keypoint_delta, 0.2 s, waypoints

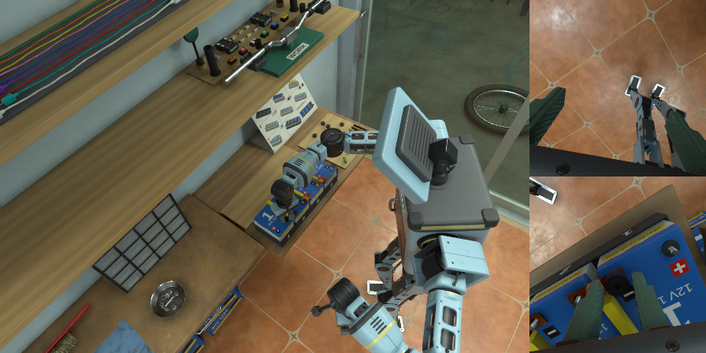R -94 1344 787, -1 100 -1, -85 -1 -53, 30. L 80 1244 341, 0 100 0, -5 0 100, 104. Base. Camera 1474, -11 79 60, 99 14 0

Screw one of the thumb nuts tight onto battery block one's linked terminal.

R500502500463499524540499478 L500501500500499499500499499 B500500500
